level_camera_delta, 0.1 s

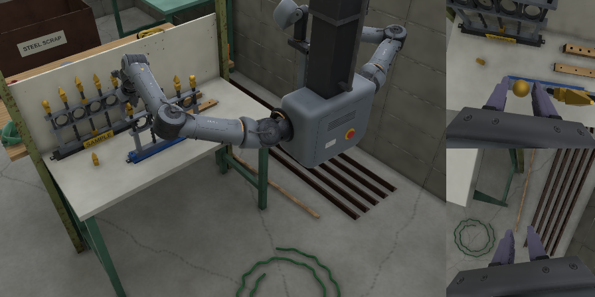R 371 1125 1802, -23 97 11, 42 0 91, 27. L -444 978 1401, -28 89 37, 81 0 59, 45. Base. Camera 1260, -3 66 75, 100 5 0

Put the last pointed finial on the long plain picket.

R500500500 L503489496502501501500 B500500500
